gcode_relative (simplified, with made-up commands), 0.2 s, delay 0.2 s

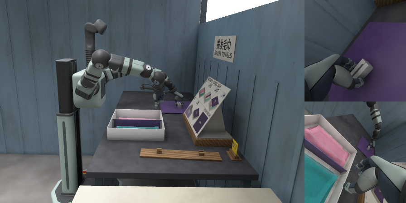R 484 -266 967, -1 0 -100, 18 98 0, 26, tips 13 12 104, 13 66 106, 5 36 62, -9 34 56. L 688 289 826, 0 0 -100, -100 -1 0, 25, tips 13 -21 104, 18 -59 105, 3 -59 105, -11 -59 103. Base. Camera 430 -1527 1329, 2 97 -26, 100 -1 3

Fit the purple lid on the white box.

T1 G91 G1 X0.0 Y0.0 Z0.0 A0.0 B0.0 C0.0 S26.3
T2 G91 G1 X-2.1 Y-0.4 Z19.3 A0.0 B0.0 C0.0 S8.4
